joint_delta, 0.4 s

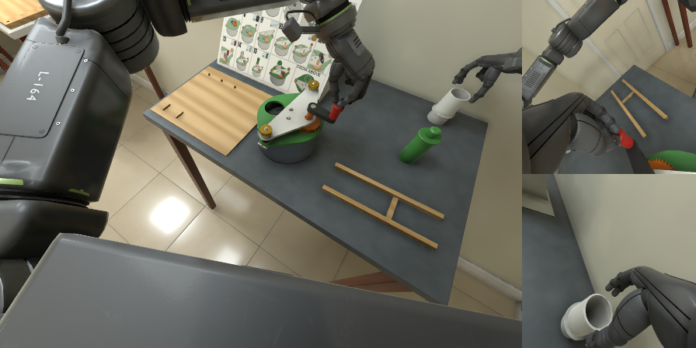R joints 94 44 -103 35 116 -52 -27, 685 -451 111, 1 0 -100, 98 20 0, 63, tips 13 2 104, 20 77 106, 5 77 105, -9 33 55, -18 33 50. L joints 103 12 -95 76 134 -69 -58, 475 -87 198, 0 -2 -100, 42 91 -2, 0, tips 13 -32 104, 19 -44 104, 5 -45 104, -8 -34 56, -18 -33 50. Torso joints 683. Base. Head 10 60. Camera 116 9 487, 49 9 -87, 17 -98 0

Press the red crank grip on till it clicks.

R501499501497501498499501t500500500i501500500r500500500l500500500 L505498503495499489504522t499510500i502481502m500484502r500500500l500500501 T499 B500500500
